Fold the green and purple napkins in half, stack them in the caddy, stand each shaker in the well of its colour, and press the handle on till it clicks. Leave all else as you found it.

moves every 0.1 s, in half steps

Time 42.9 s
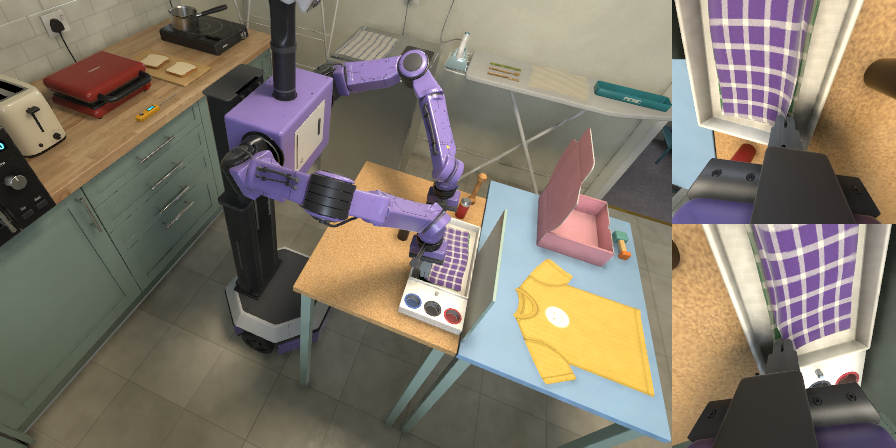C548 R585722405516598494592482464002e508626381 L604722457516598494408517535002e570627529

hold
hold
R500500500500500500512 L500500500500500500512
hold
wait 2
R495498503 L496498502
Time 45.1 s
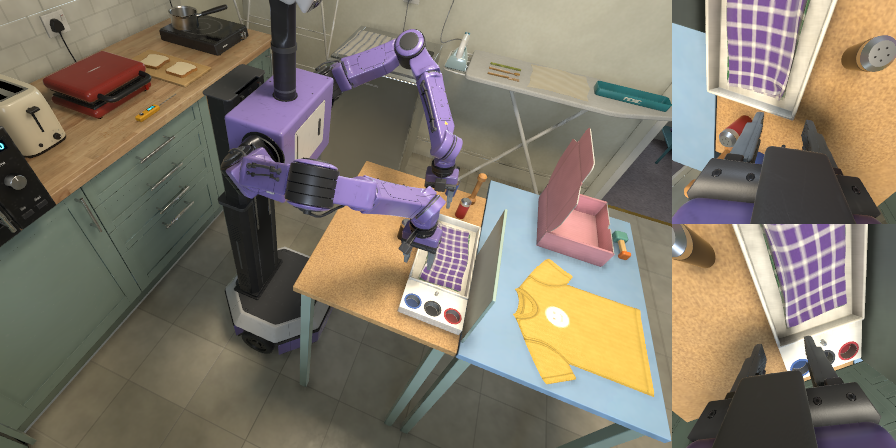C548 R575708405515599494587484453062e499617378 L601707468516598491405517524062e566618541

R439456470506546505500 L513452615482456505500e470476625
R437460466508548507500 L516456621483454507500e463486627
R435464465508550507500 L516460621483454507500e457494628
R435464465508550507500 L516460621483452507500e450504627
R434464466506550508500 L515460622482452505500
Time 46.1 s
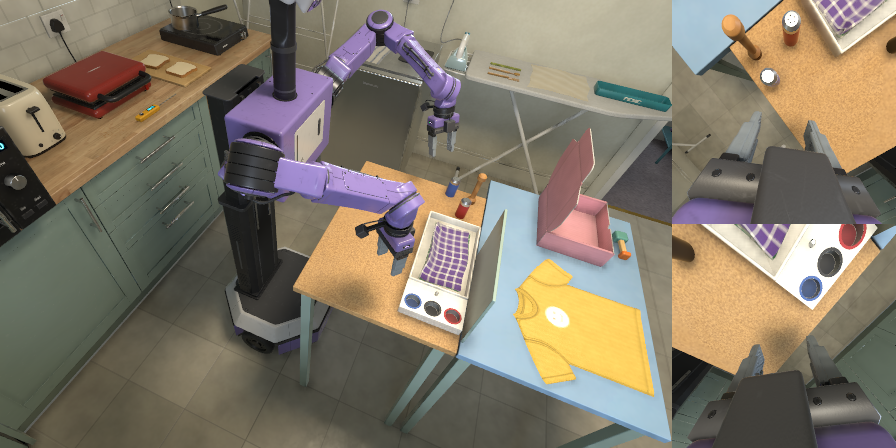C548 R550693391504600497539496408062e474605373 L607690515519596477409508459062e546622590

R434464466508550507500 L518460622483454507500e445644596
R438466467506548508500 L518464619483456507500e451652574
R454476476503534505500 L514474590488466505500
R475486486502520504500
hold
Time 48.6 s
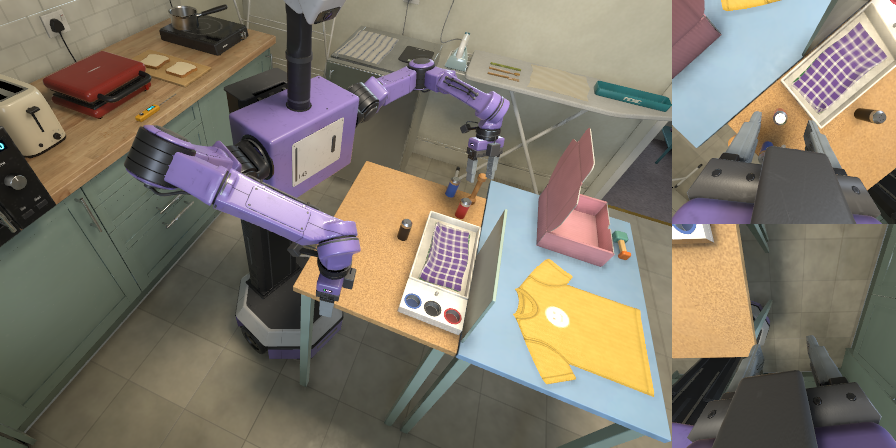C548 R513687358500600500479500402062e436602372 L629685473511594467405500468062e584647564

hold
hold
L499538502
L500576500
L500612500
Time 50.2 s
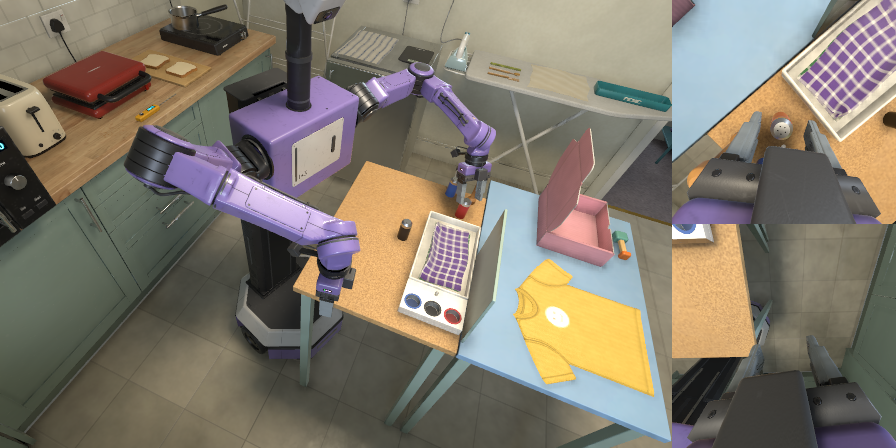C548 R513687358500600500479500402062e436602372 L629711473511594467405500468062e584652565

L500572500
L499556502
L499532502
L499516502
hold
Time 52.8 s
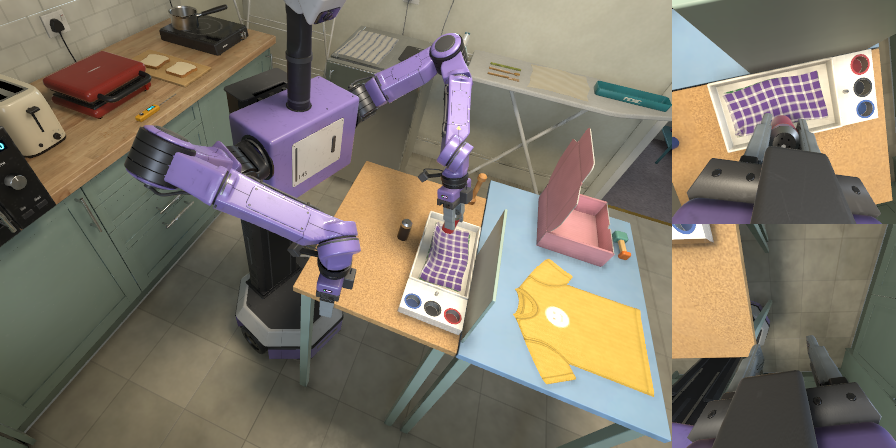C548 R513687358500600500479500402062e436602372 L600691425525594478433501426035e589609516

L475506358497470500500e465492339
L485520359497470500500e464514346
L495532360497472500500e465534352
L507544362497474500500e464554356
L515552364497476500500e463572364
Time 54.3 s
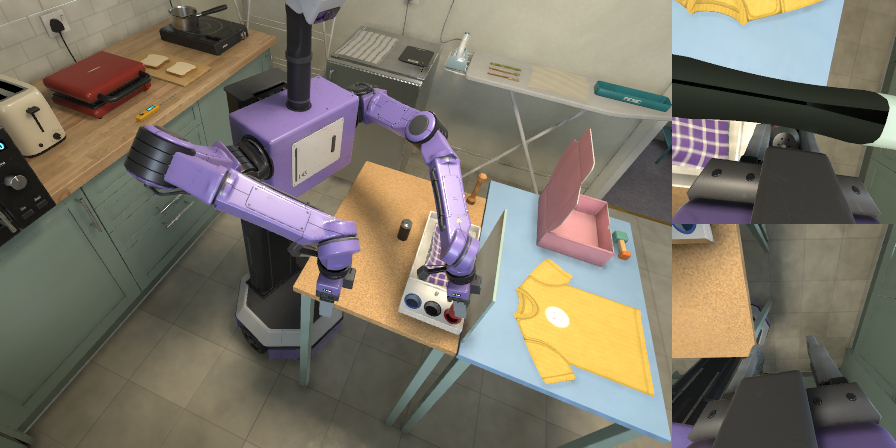C548 R513687358500600500479500402062e436602372 L601710371532594487463500407035e571636458

L501506498
L503514500
L503524500
L503534503
L502538501
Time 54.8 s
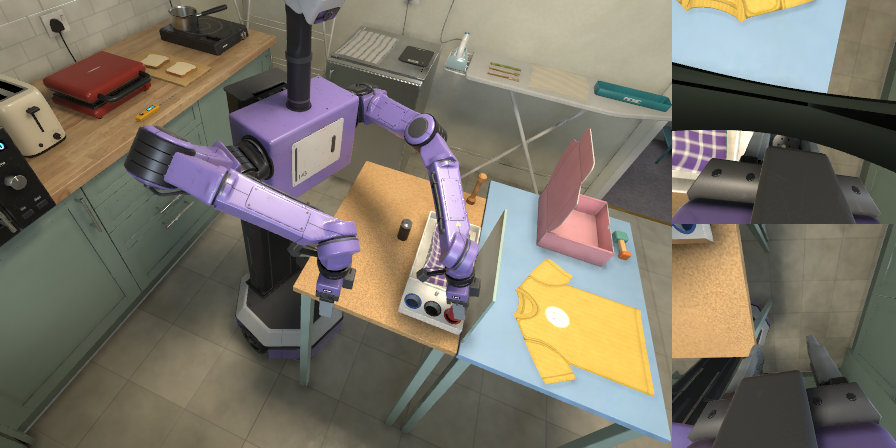C548 R513687358500600500479500402062e436602372 L601713371532594487463500407035e571638457

L502536501
L500528500
L500518500
L500510500500500500515
hold
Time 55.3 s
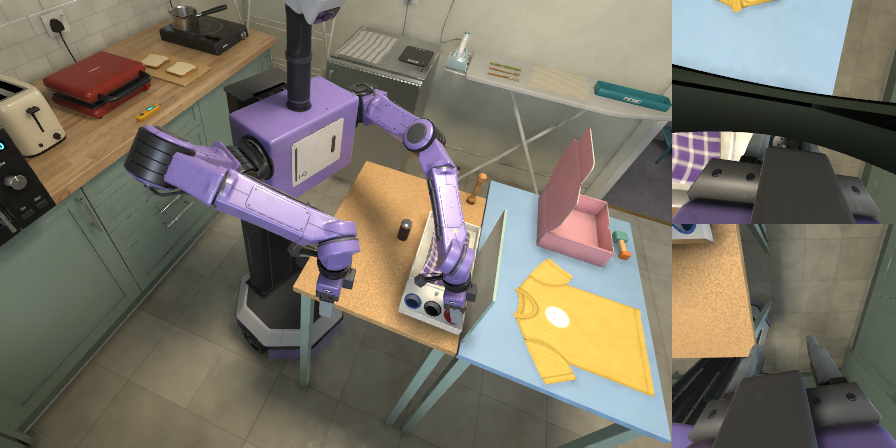C548 R513687358500600500479500402062e436602372 L602718371532594487463500407042e570641457

hold
hold
hold
hold
L502458501
L500416503
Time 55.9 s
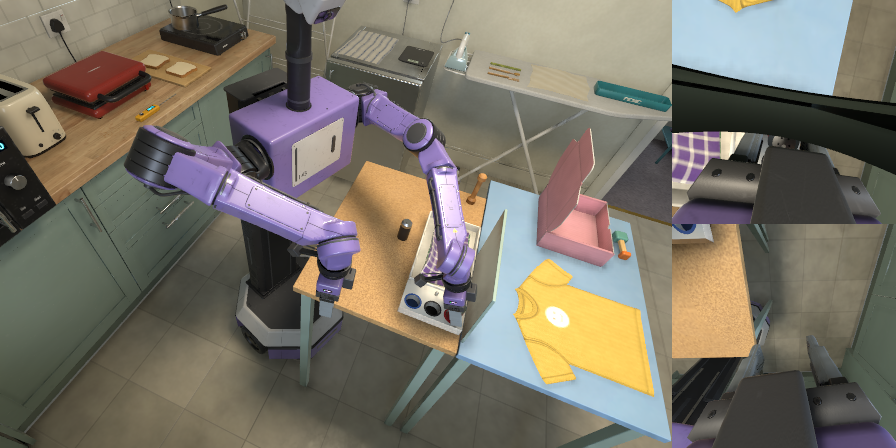C548 R513687358500600500479500402062e436602372 L602717371532594487463500407050e570641457

L499384507e510436525
L493382517500500503500
L485402535500502503500
L482424554502504504512
L472454577503506505500
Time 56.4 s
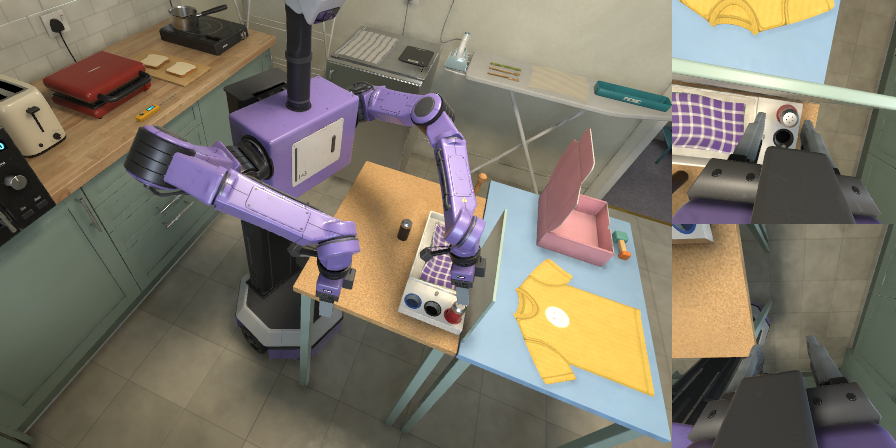C548 R513687358500600500479500402062e436602372 L600697376531594486462499408062e573627463

L465476597505506507500
L459496616505506507500e537428594
L456508626506508508500e538438600
L453514632505508510500e536448601
L453516632505508510500e529454600
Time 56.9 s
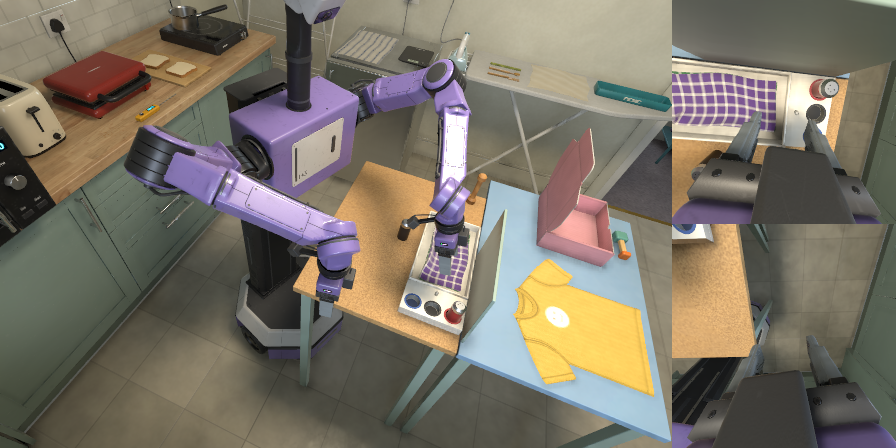C548 R513687358500600500479500402062e436602372 L592696399526596487457500410062e580612481

L452518634505508510500e524462600
L452518634506508508500e519468599
L451518632506508508500e518476601
L451518632506508508500
L452520631505508510500
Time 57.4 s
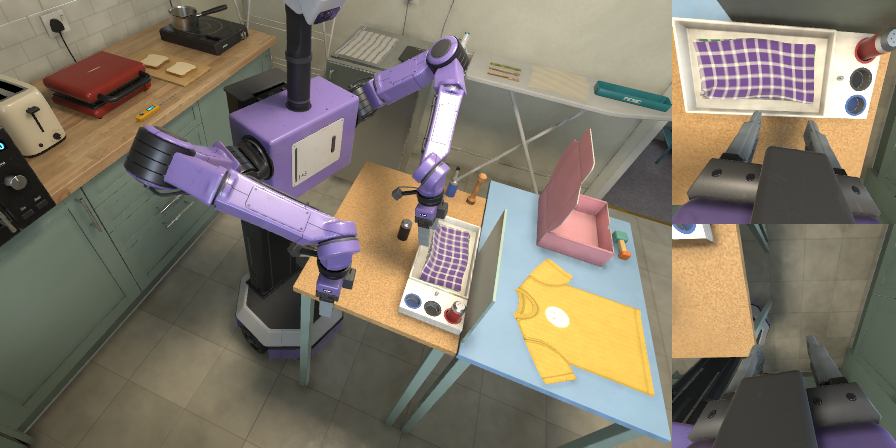C548 R513687358500600500479500402062e436603372 L582699424520597488452500412062e584606501

L454524628505508510500e512494598
L458532618505508510500e513504586
L463540603506508508500e513510570
L473534570e510510543
hold
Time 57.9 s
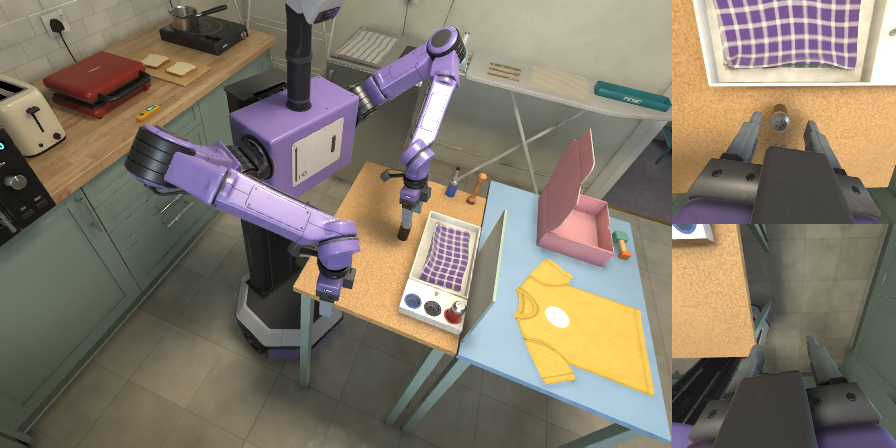C548 R513687358500600500479500402062e436602372 L575705444515598490447499415062e586606518

L494508513
hold
hold
hold
L502526501
L500552500
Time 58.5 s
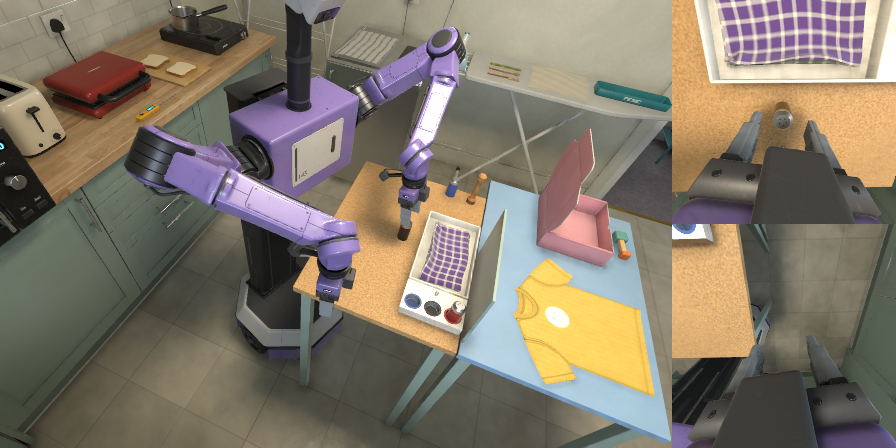C548 R513687358500600500479500402062e436602372 L575706445515598491447500415062e586606518

L499574502e517524456
L500580500e520528453
L499568502e517528462
L499554502
L499532502
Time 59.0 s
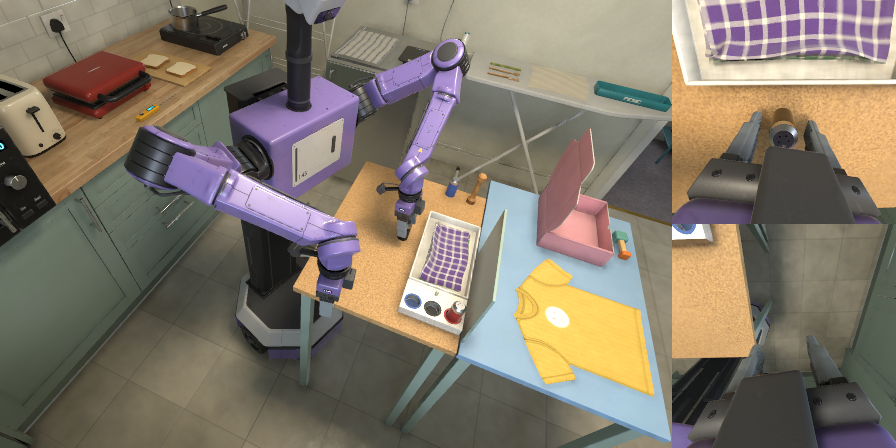C548 R513687358500600500479500402062e436602372 L575720445515599491447500415062e590611510

hold
hold
L500500500500500500460
L500500500500500500460
L500500500500500500460
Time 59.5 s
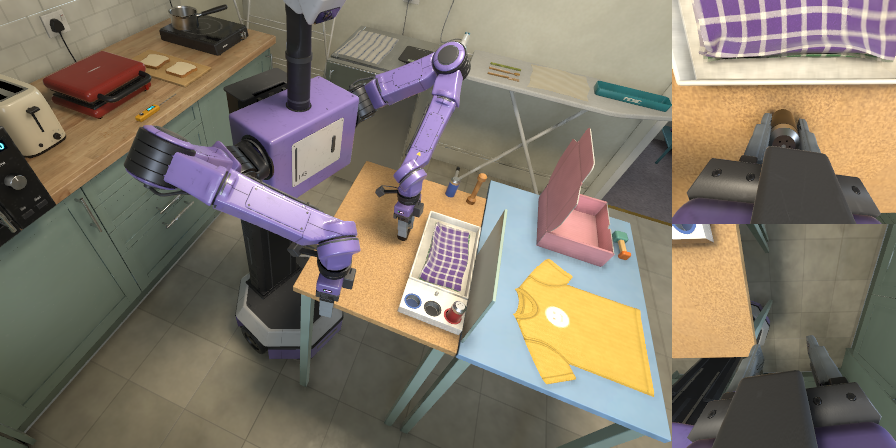C548 R513687358500600500479500402062e436602372 L574722445515598491447500415035e590612509

L500500500500500500490
L500500500500500500490
L500500500500500500490
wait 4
L504466480500502500500
L509432460500506500500e488480511
L513408431498510499500e485478502
L513410413500512500500e488486484
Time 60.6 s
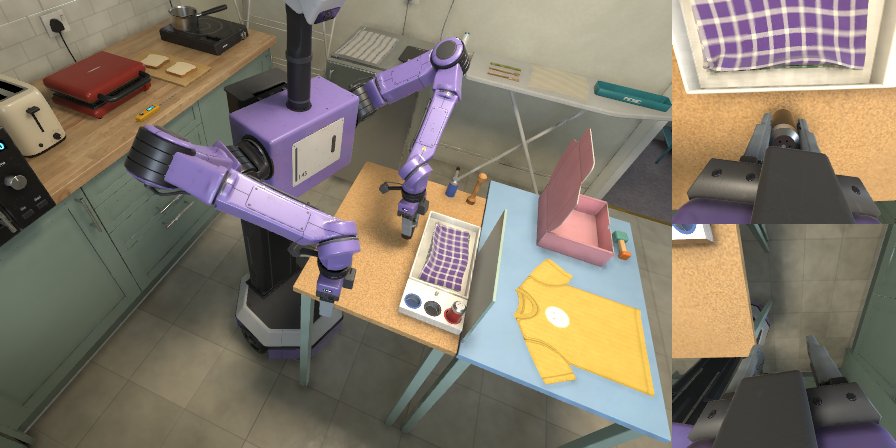C548 R513687358500600500479500402062e436602372 L576712439515598490445500417035e588609510

L517424395500514500500e490496457
L521438382500516500500e492504437
L521452372500518500500e492514424
L523464368499520502500e493526414
L524476364497520500500e491536407
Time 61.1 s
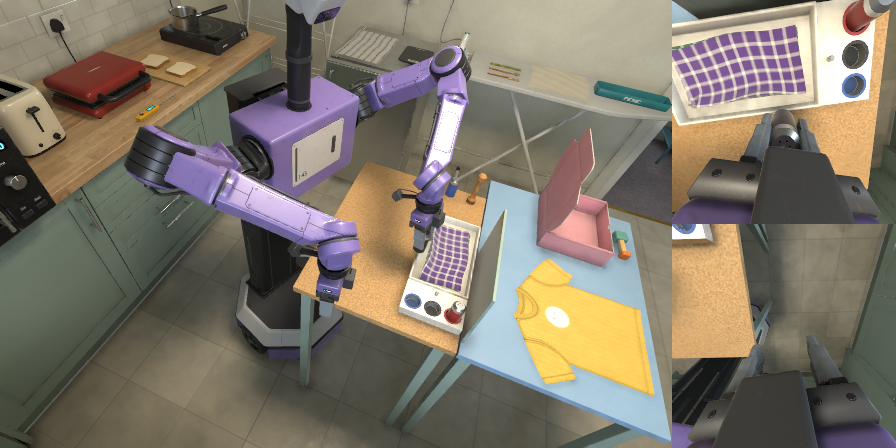C548 R513687358500600500479500402062e436602372 L580701415513599489435500424035e587610498

L524486364497520500500e489544403
L524500364498520499500e485554399
L522512365498520499500e479564396
L523526371498518499500e475574398
L520540380498518499500
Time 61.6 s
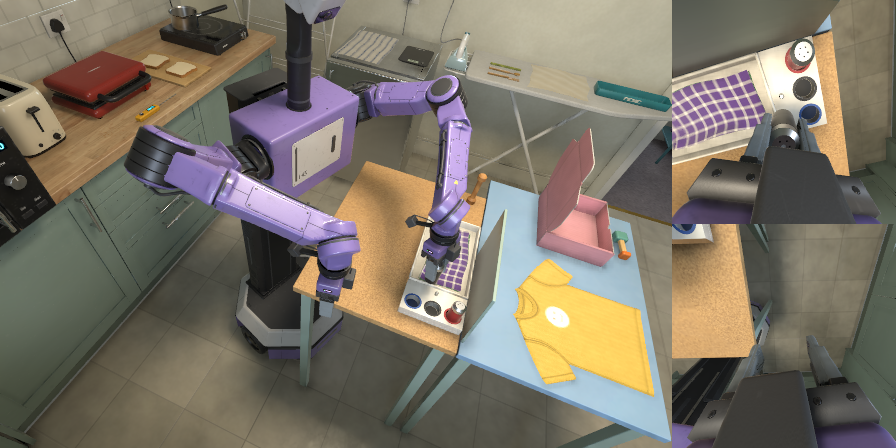C548 R513687358500600500479500402062e436602372 L585702389511599488426500433035e583621478

L517552398498514499500
L513558418498512499500
L511544448
L507526474497504497500
hold
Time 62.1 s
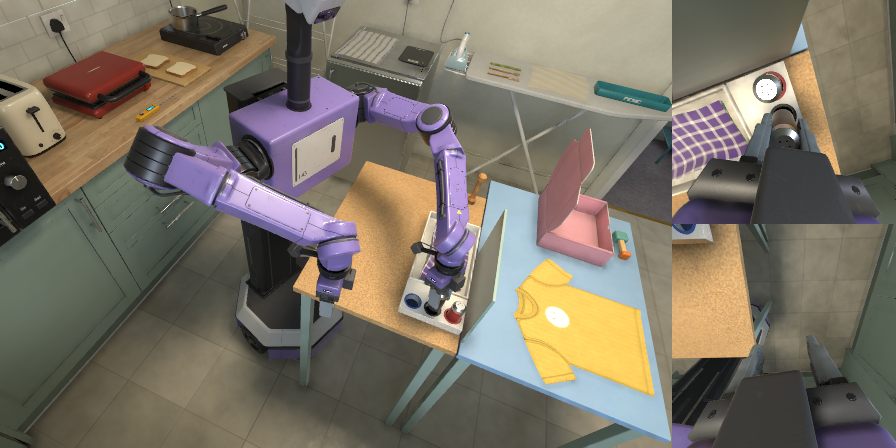C548 R513687358500600500479500402062e436602372 L587711376511599487422500438035e578634464

hold
hold
hold
L500508500
L498518499
L497530500
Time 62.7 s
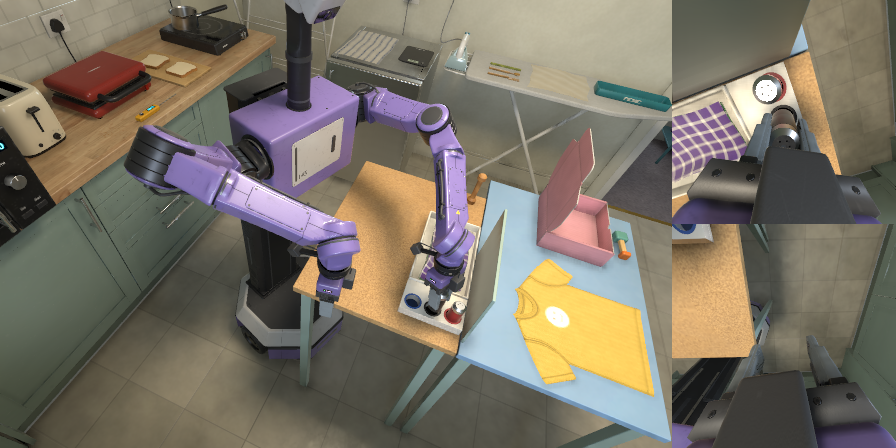C548 R513687358500600500479500402062e436602372 L587712376511598486422500438035e578635464

L497536500
L500534500
L500530500
L500520500
L500514500500500500515
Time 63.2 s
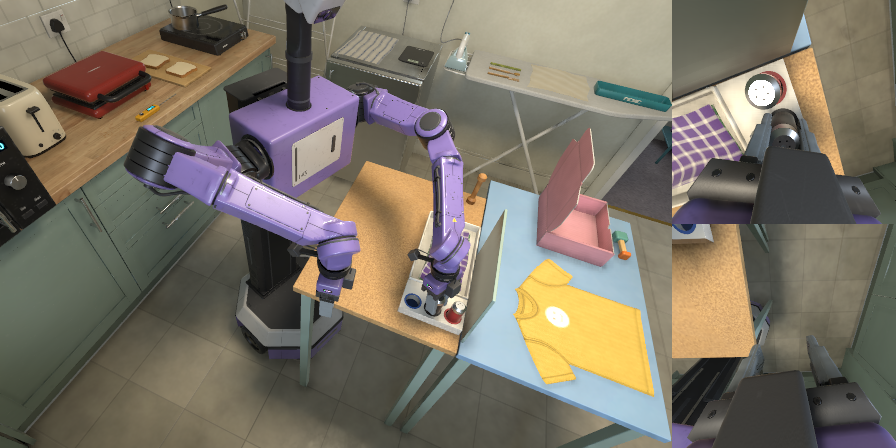C548 R513687358500600500479500402062e436602372 L587718376511598486422500438035e578637463

L500506500
hold
hold
hold
hold
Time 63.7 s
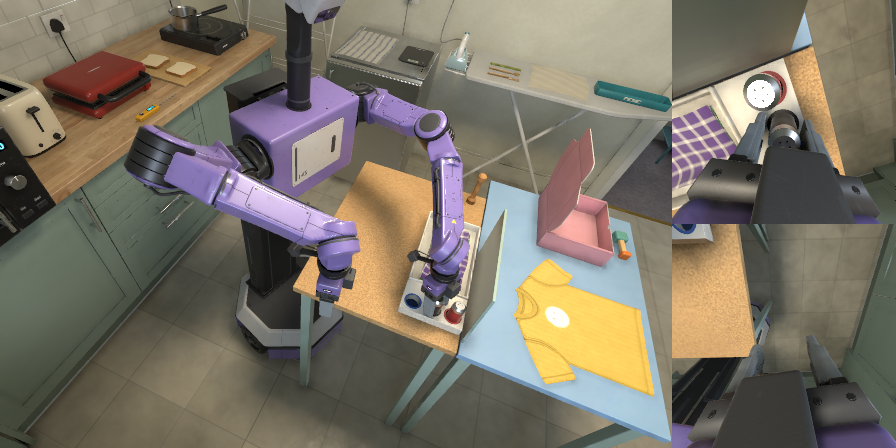C548 R513687358500600500479500402062e436602372 L587719376511598486422500438050e578638463

hold
hold
hold
hold
hold
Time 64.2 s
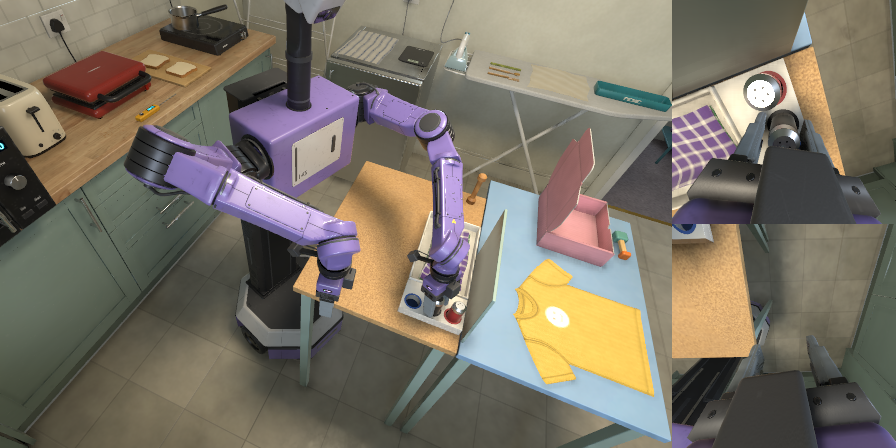C548 R513687358500600500479500402062e436602372 L587719376511598486422500438050e578638463

hold
L499456502e505484510
L500412503
L502380510
L507380522
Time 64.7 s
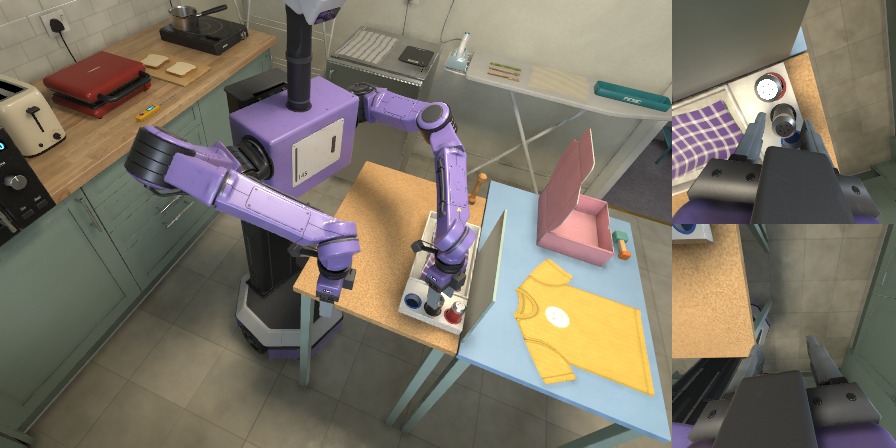C548 R513687358500600500479500402062e436602372 L587706376511598486422500438050e578633465

L511402545502500501500
L520424565503500503507e532446563
L527454590505500504500e547456583
L534476610505500504505e553464597
L538496626505500504500e554470611
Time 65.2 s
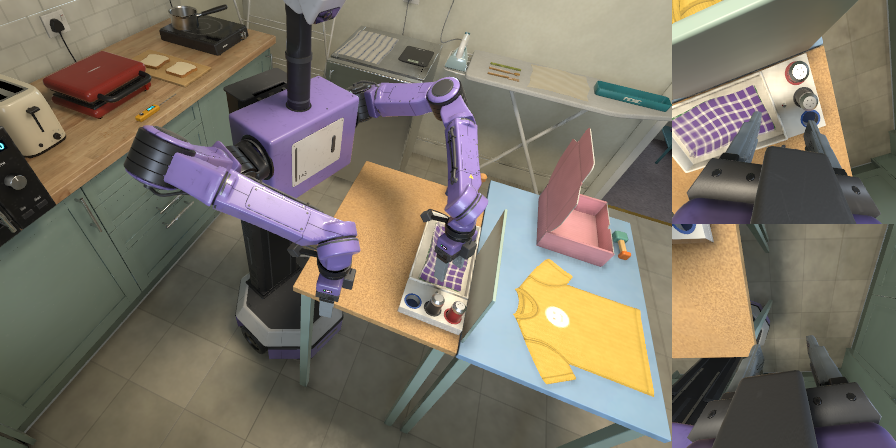C548 R513687358500600500479500402062e436602372 L591694391510599487422500438062e584622478

L540504636505500504500e550476619
L542510640505500504500e546484623
L542512643506500505500e539492625
L542514643e532498627
L542514643507500504500e527508627
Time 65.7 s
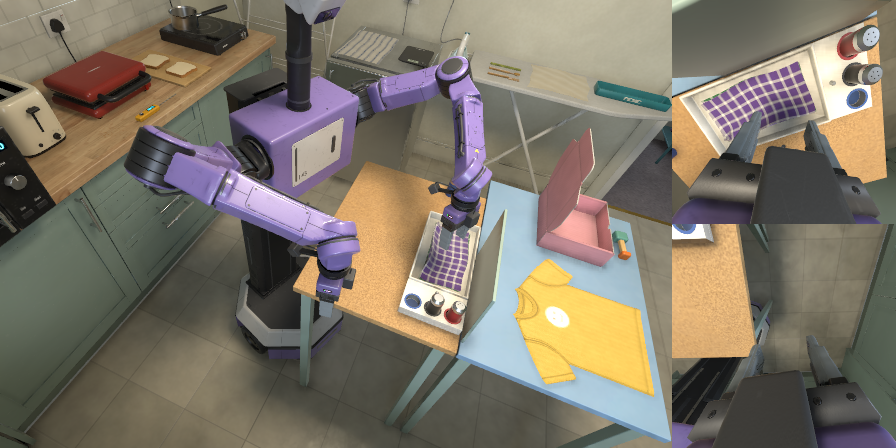C548 R513687358500600500479500402062e436602372 L599696418507599489421499438062e593619502

L540514642507500504500
L540512642507500504500
L542514643507500504500
L542514643506500505500e497538633
L542514643e490550632
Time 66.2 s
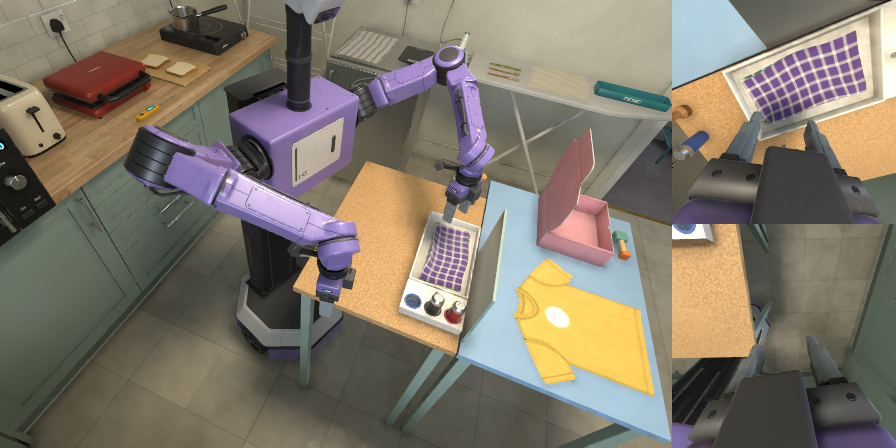C548 R513687358500600500479500402062e436602372 L608698446505600493421499438062e595622528

L542514643506500505500e483562631
L542514643507500504500e476570625
L540514642
L540514642507500504500
L540514642
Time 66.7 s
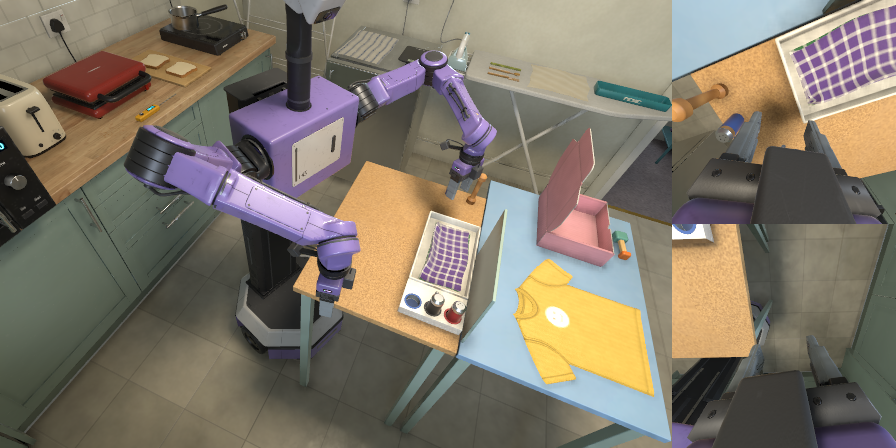C548 R513687358500600500479500402062e436602372 L616700474502600495421499438062e590637554

L542516640507500504500
L540520636507500504500
L538530626
L533538611506500502500
L522532578
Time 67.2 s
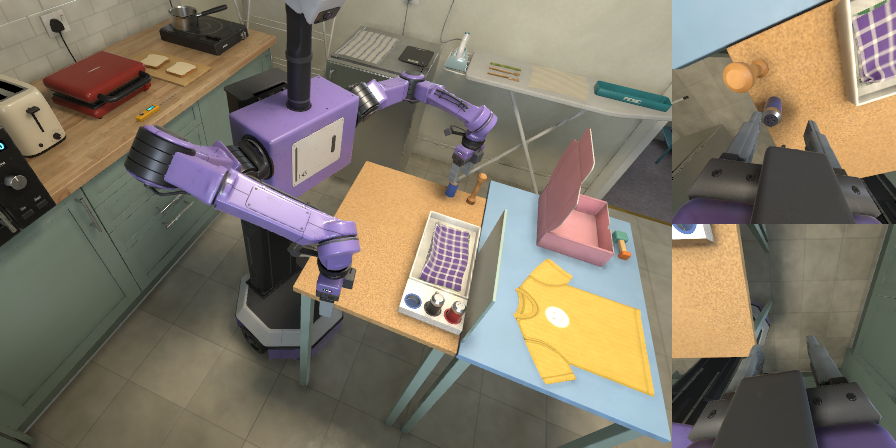C548 R513687358500600500479500402062e436602372 L623704498500600498421499438062e579661569

L511520545
hold
hold
hold
hold
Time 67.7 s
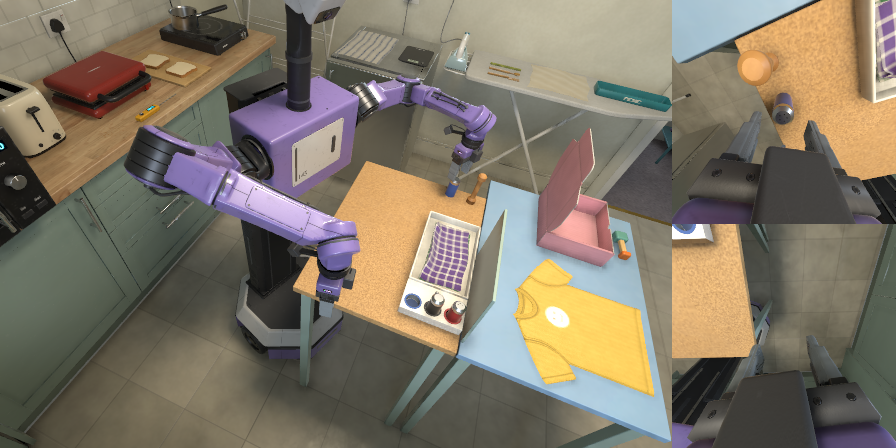C548 R513687358500600500479500402062e436602372 L624706502500600499421500438062e576665570

L502526501
L502550501
L502574501
L500578500
L500568500
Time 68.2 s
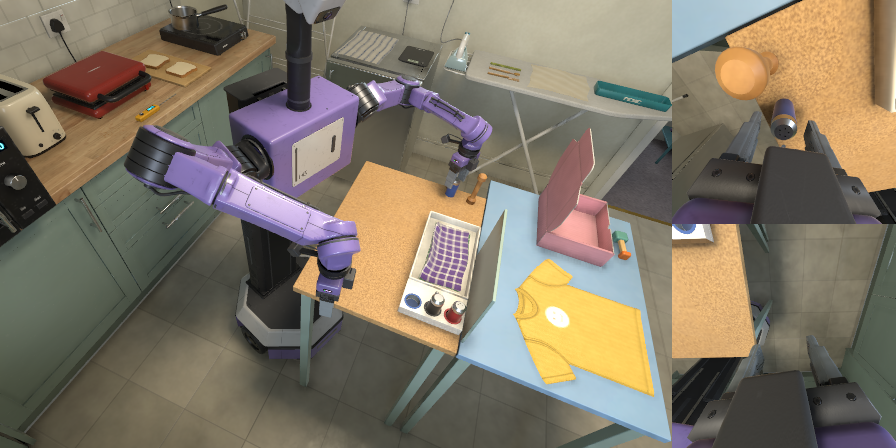C548 R513687358500600500479500402062e436602372 L624717502500600499421500438062e576667571

L500550500500500500500
L500530500
hold
hold
L500500500500500500460
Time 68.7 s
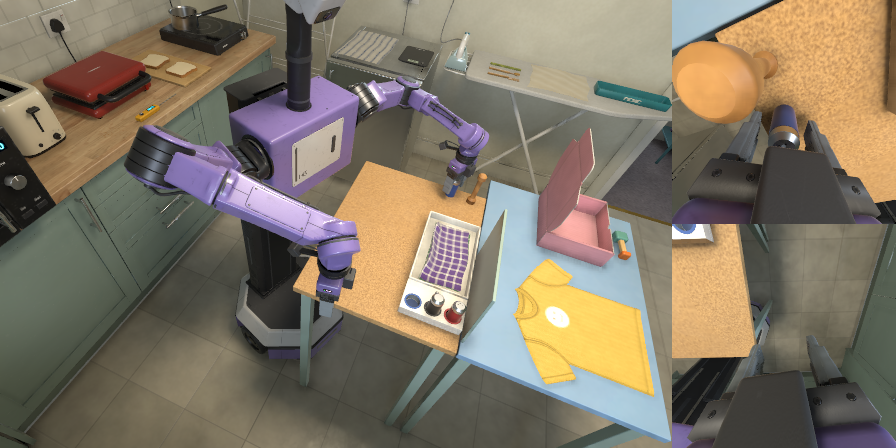C548 R513687358500600500479500402062e436602372 L624722502500600500421500438062e575667571

L500500500500500500460
L500500500500500500460
L500500500500500500465
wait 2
L492472479
L480444456
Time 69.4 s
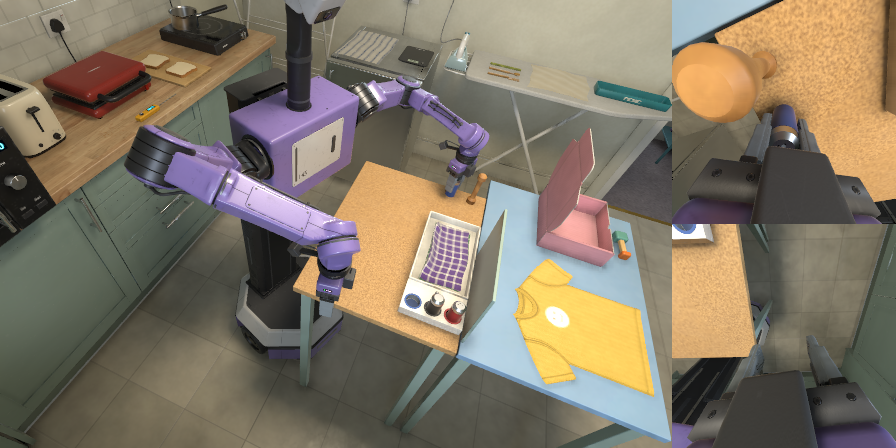C548 R513687358500600500479500402062e436602372 L624720501500600500421500438035e576667571

L468424427
L458424405
L452434391
L450444384
L447454379
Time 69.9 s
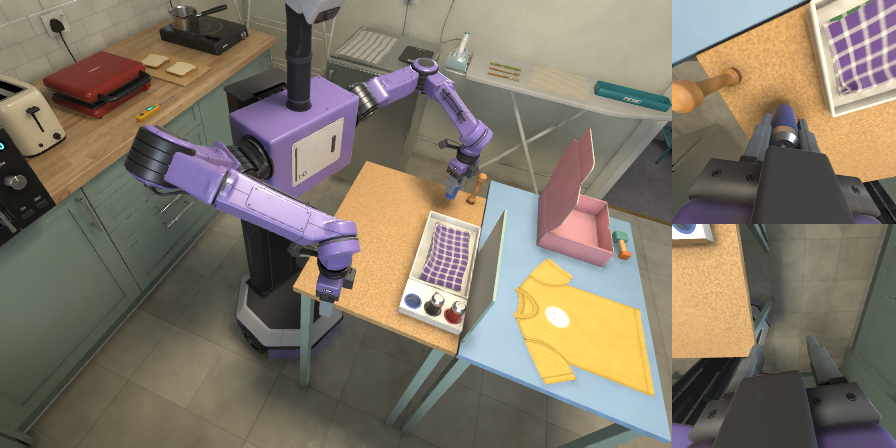C548 R513687358500600500479500402062e436602372 L616707482500600500421500438035e586646562

L445460375
L443468370
L443474368e529410373
L443482368e521428372
L442488366e515444367
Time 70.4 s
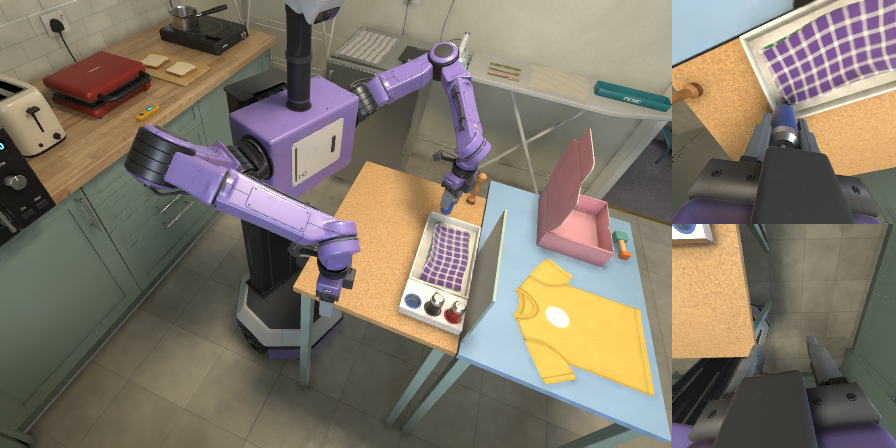C548 R513687358500600500479500402062e436602372 L605701457500600501422500438035e593624539

L442490366e508454366
L442492366e501464365
L443492365e494474364
L443492365e487482366
L443492365e480492368
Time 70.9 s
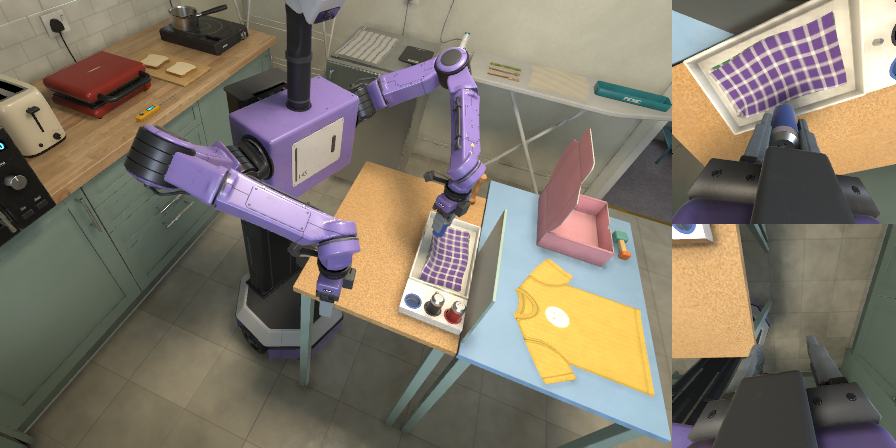C548 R513687358500600500479500402062e436602372 L594700431500600501422500438035e593617512

L442496366e475500371
L443502368e468508373
L443510368e463518375
L445518369e458530375
L445526369e454542380
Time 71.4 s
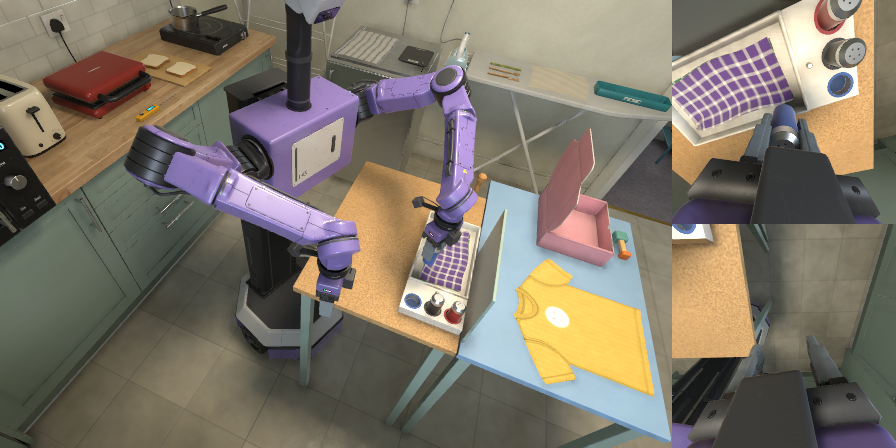C548 R513687358500600500479500402062e436602372 L583701405500600501421500438035e587618486

L446532373
L450538381
L456542398
L465544416
L479532445
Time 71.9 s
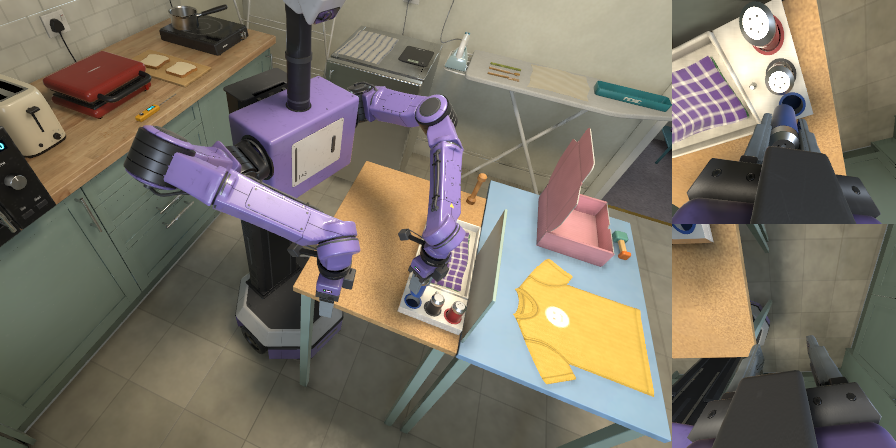C548 R513687358500600500479500402062e436602372 L574709384500600501421500438035e576629465

L491518471
hold
hold
hold
hold
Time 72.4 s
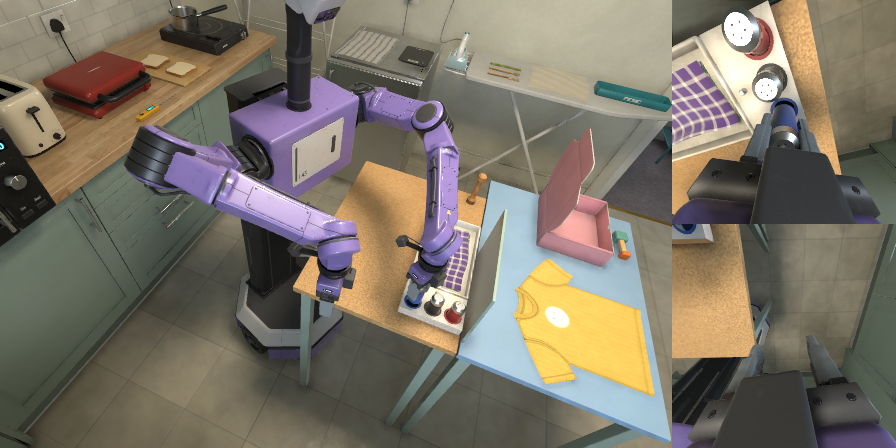C548 R513687358500600500479500402062e436602372 L573711382500600500421500438035e574631462

hold
L500508500
L500518500
L500530500
L500536500e504524493
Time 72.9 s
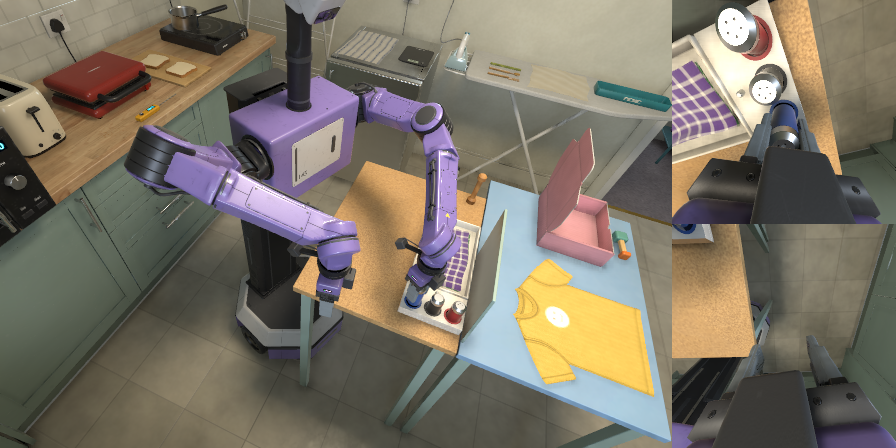C548 R513687358500600500479500402062e436602372 L573714381500600500421500438035e574632462

L500536500
L500530500
L500520500
L500512500500500500515
hold
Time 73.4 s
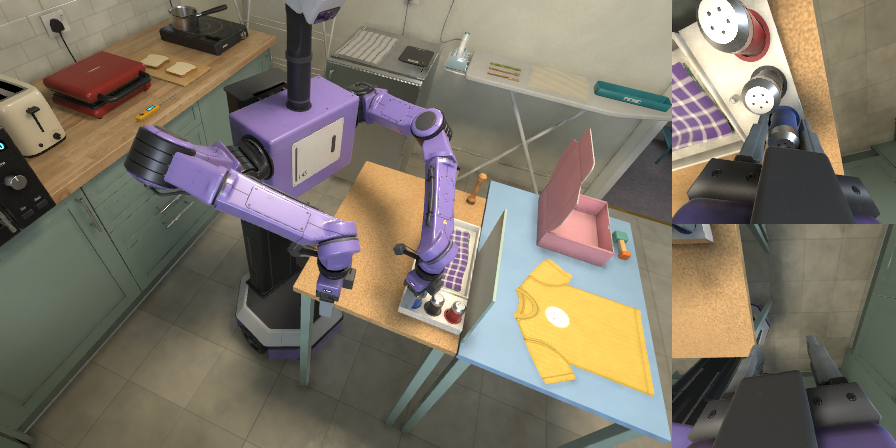C548 R513687358500600500479500402062e436602372 L573719381500600500421500438050e575636461

hold
hold
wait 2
L499456502
L500412503
L505380510e505438528
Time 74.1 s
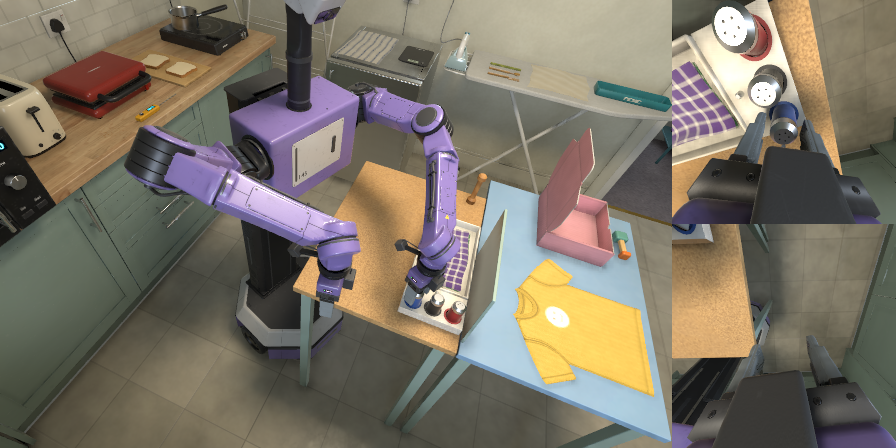C548 R513687358500600500479500402062e436602372 L573712381500600500422500438050e574633462

L511378521e510436538
L524396540498498499500e522438551
L538418557498496499506e531442565
L552444577497496497500e544446584
L562466597497496497500e550454597
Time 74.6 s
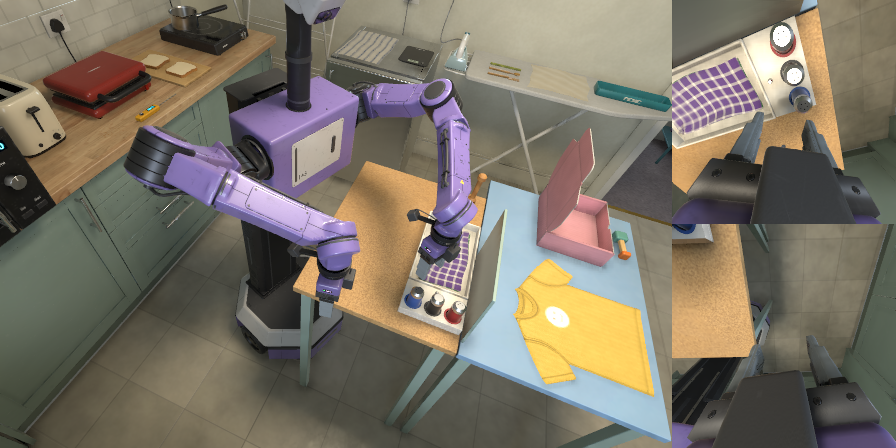C548 R513687358500600500479500402062e436602372 L579694391501600498422500437056e579621472

L572482611497496497500e555462610
L576490620497494497500e553470618
L580494624498494496500e548478622
L580496624498494496500e542488625
L580498624498494496500e537496625
